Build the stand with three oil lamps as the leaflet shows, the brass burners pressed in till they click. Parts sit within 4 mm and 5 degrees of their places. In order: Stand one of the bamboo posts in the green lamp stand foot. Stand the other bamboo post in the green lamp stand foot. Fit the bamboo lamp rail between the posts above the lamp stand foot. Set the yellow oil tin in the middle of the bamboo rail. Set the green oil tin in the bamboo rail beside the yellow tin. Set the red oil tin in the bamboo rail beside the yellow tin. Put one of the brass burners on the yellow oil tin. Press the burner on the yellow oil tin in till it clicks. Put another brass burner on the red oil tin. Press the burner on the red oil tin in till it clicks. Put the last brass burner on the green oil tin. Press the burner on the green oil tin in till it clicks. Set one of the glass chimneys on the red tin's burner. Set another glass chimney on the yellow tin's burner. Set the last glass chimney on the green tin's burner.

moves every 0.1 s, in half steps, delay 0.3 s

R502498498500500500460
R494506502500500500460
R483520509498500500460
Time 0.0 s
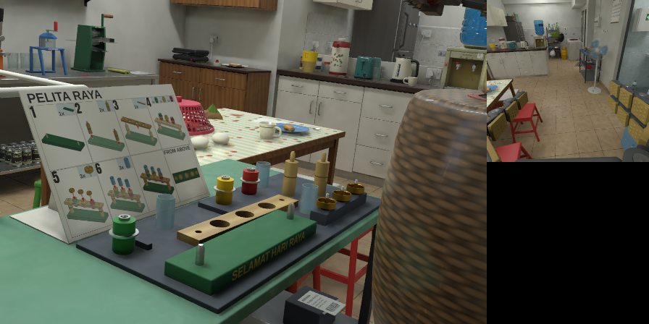C514 R614477533562517576578500437132e588386413

R468536521494496502500
R458550528491494507460
R449560534485490509460
R443566537479488512460
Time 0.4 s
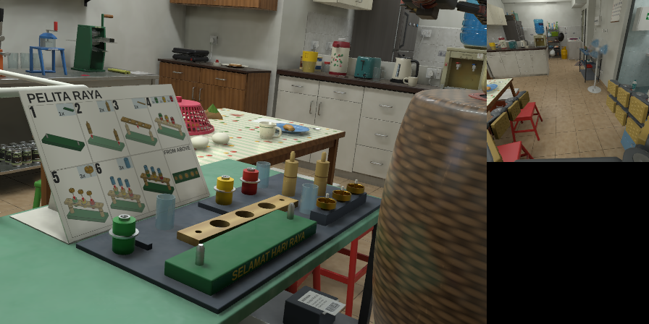C514 R610481535562518577578499437121e586388417

R439570539475486514460
R437572539473484514463
R437572539473484514500
R437572539473484516500
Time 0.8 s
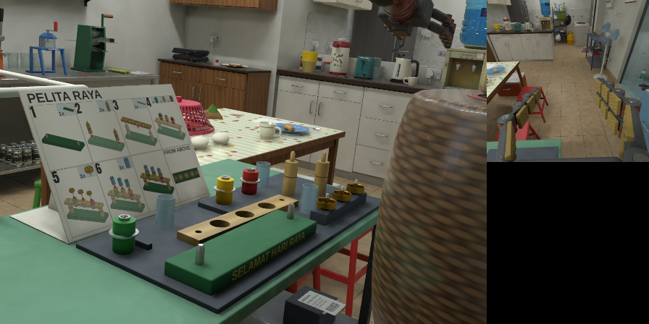C514 R598496543554534577582497443085e582391427

R437572539475484516500
R437570539475484514500
R439572539473484514500
R437570539473484516500
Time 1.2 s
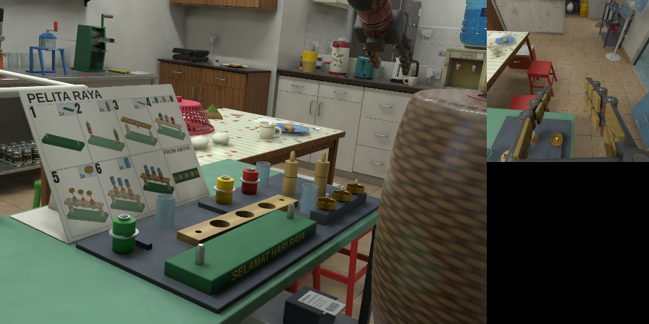C514 R584512553542553574588496453058e578394439

R437570537475484516500
R437570537475484516500
R443564535479486514500
R451554532485490509500
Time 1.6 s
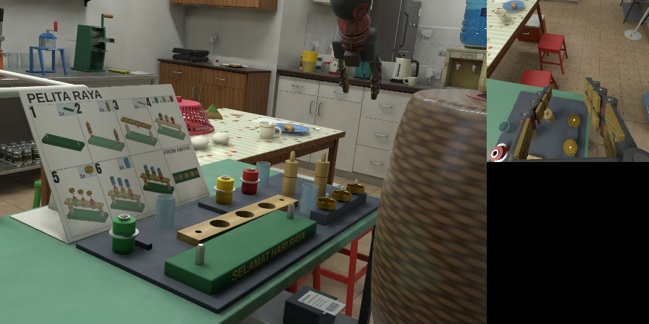C514 R571528562528570566593497463058e573399453

R462542523491494507500
R471528514496496504500
R481516508
R488506503
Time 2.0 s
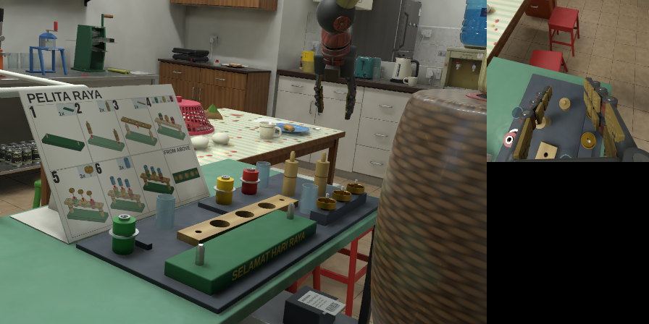C514 R560542569519580558595499470058e569404466

R496502500
R500498500
hold
hold
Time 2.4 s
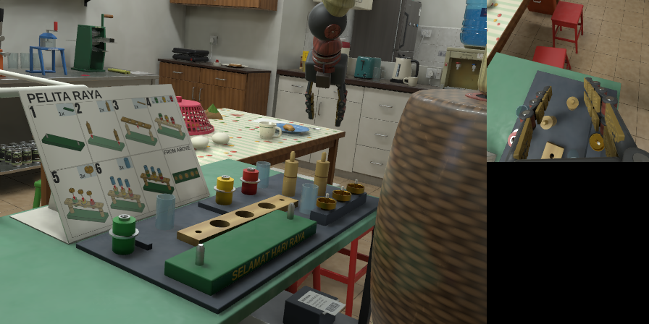C514 R557544571517580558596500471058e567407468

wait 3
R501494494
R501492492
hold
hold
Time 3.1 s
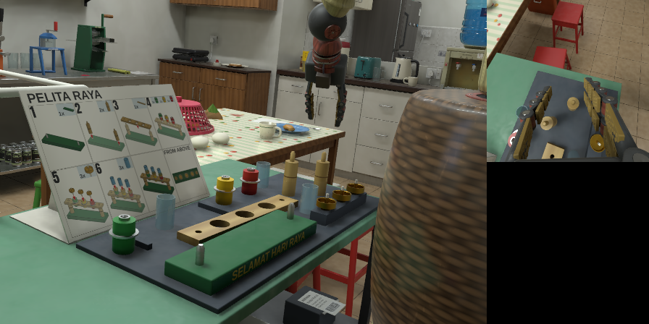C514 R557545571517580558596500471058e567407468

hold
R502514498
R504536496
R505560494498500500500
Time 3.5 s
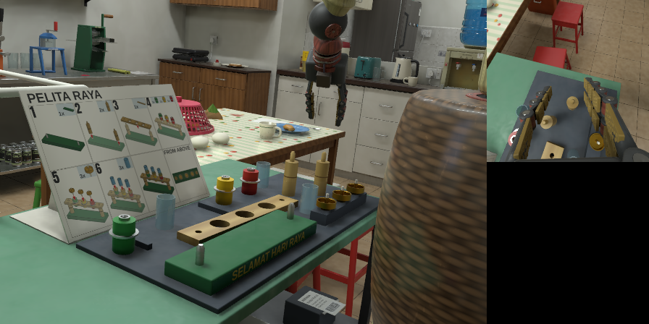C514 R557544570517580558596500471058e567407468

R505572494
R505584494
R507590491
R505584492500502500500
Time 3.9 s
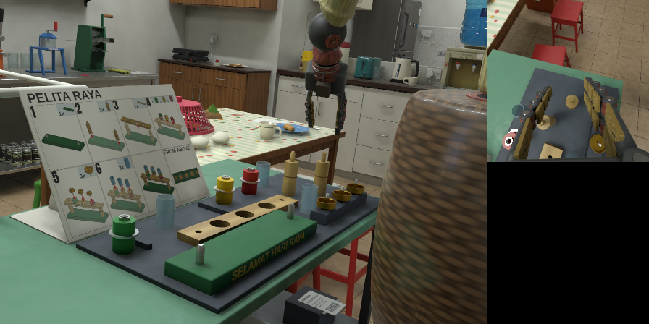C514 R558554570517580557596500471058e567416471

R503570494
R502550496
R502536496
R502520496
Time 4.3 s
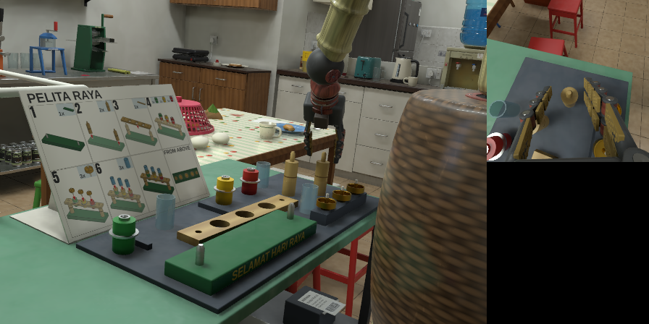C514 R559573570518581556595500470058e566431475

R502510496
hold
hold
hold
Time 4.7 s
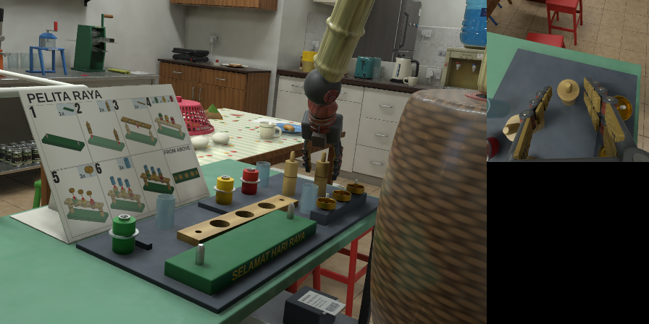C514 R559580570518580557595500470058e566436475

R500496498500500500467
hold
hold
hold
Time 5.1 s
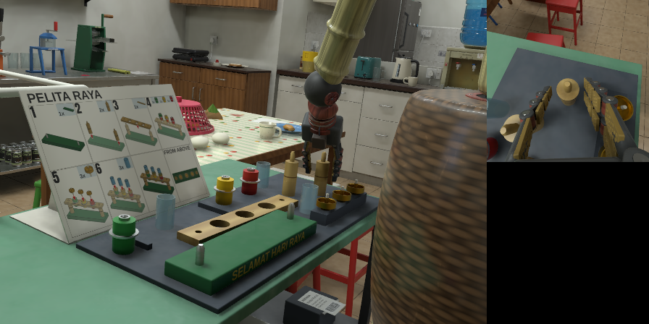C514 R559581570518581556595500470058e566437475

R500496496
hold
hold
hold
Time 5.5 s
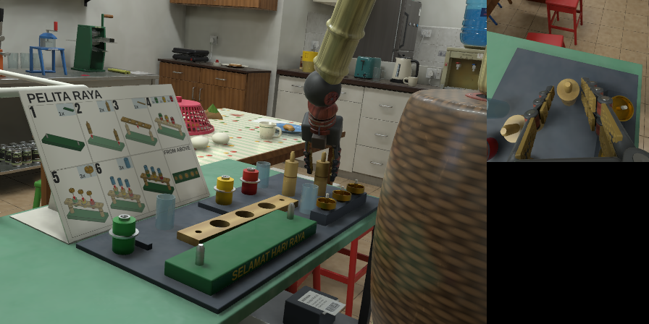C514 R559581570518581556595500470040e566437475

hold
hold
R502496496502500500490
hold
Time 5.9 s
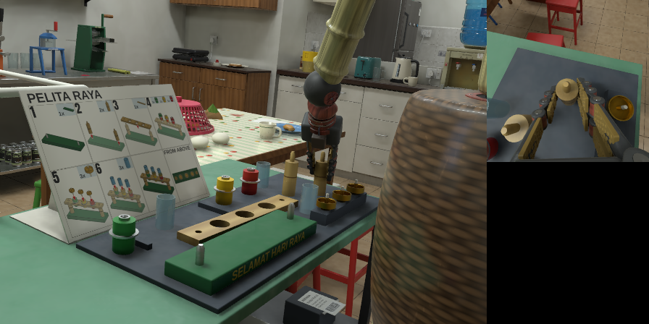C514 R559581570518581556595500470032e566437475

R502494496500500500500
R500482498
R500466498
R497446492
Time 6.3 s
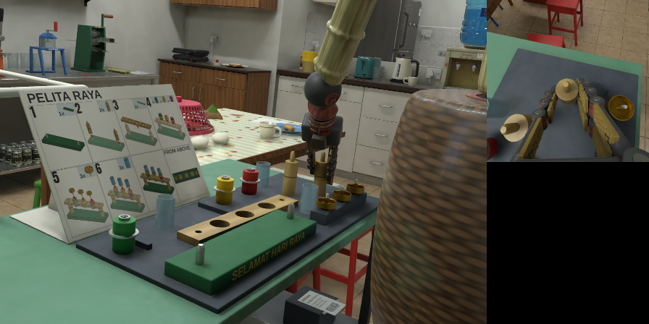C514 R559581569518580557595500470032e566437475

R496430482
R491422467500496500500
R483424447500494500500
R478440426500492500500
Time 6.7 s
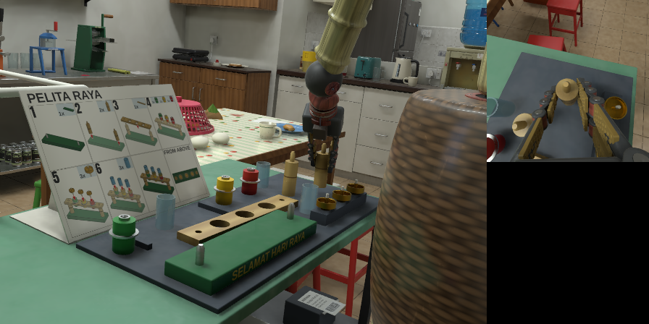C514 R559571568518580557595500470032e566428472

R471456414500488500500
R468474406500486498500
R468486404500486500500
R470498404498488500500
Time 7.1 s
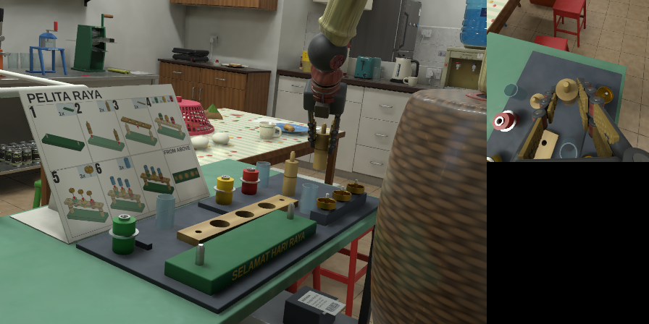C514 R554558554514580558597500476032e567415460

R470502404498486500500
R468502404500486500500e492490449
R468502404500486500500
R471502414498490500500
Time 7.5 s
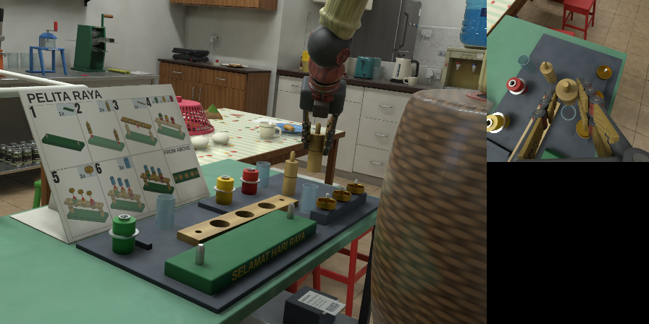C514 R548557537509580559599500485032e566412449

R478504426498492500500
R483502445
R489500463500496500500
R494498476
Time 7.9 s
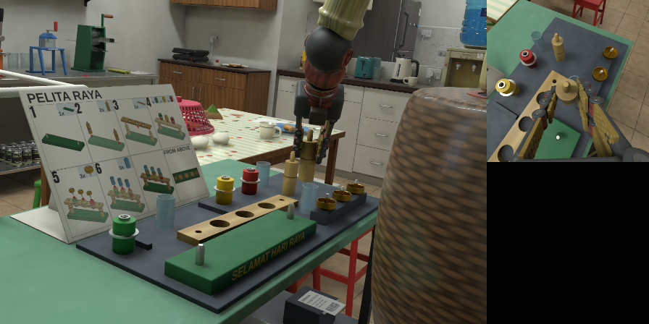C514 R541558517504580560600500494032e565409436

R497498486
hold
hold
hold
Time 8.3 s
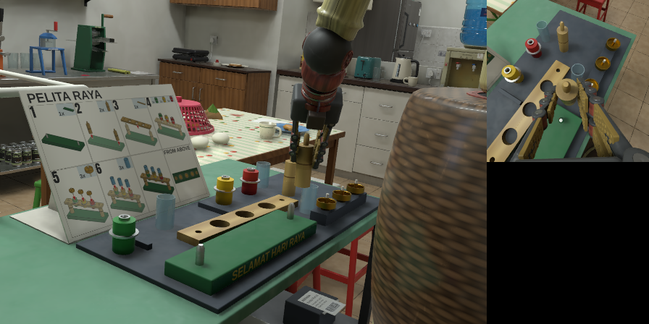C514 R539558511503580560600499496032e565409433

R502496498
R502496498
R502496500
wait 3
R494506482500500502500
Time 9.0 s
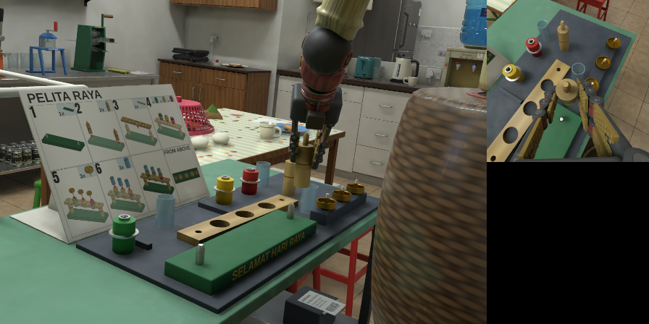C514 R539558511503580560600499496032e565409433

R487512465
R482516455500500502500
R483514459
R487512469498500502500
R492508479
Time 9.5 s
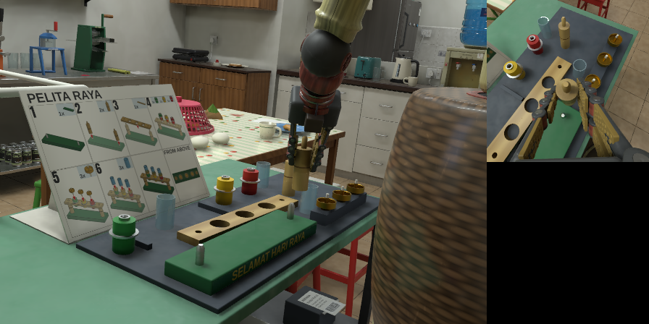C514 R537560507503580560600500495032e563410431

R497502486
R499500492500500502500
hold
hold
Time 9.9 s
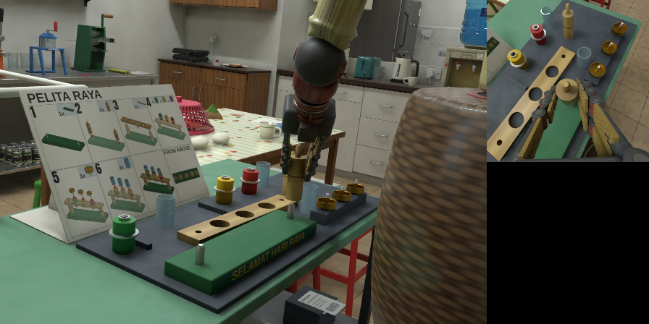C514 R534563501502580559600501495032e561411429

hold
hold
hold
hold
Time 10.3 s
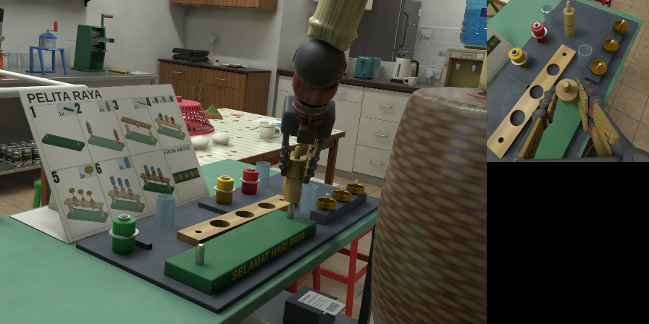C514 R533563500501580559600502495032e562412428

R502498500
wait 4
R504498498
R504502498
R504506498
R502508498
R502508500
R502506500
